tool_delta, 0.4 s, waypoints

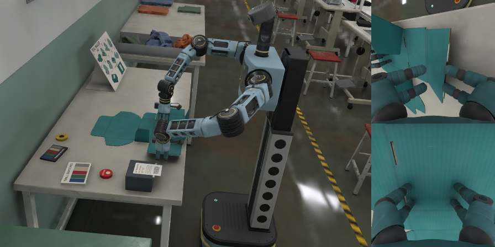R -36 1011 1805, -1 100 0, -5 0 -100, 78, tips 18 -47 131, 19 47 131, -19 44 131, -19 -47 131. L -22 982 1493, 2 85 53, -4 53 -84, 26, tips 19 24 108, 19 -18 108, -19 -18 108, -19 24 108. Base. Camera 1807, 4 48 87, 100 -8 0

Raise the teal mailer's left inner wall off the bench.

R500498512500501500483t500503500i500496501m500505500r500506501 L497479489499500500506t500503503i500495501m500496501r500503503 B500500500
